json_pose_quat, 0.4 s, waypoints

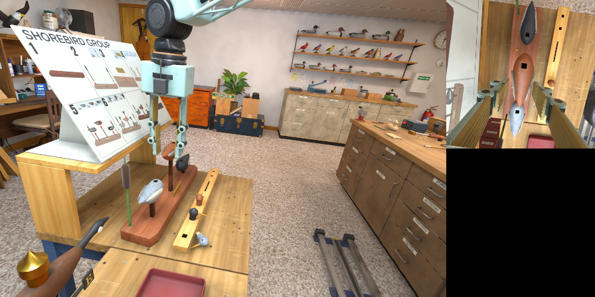R 1027 -367 996, 2 -1 -100, -100 -1 -2, 55. Camera 780 215 1254, 12 -92 -37, -98 -17 9
{"arm": {"position": [1.027, -0.367, 0.996], "rotation": [0.004, -0.710, 0.704, -0.013], "gripper": 0.055}}

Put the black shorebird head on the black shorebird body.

{"arm": {"position": [1.013, -0.358, 1.029], "rotation": [0.001, -0.771, 0.637, -0.022]}}
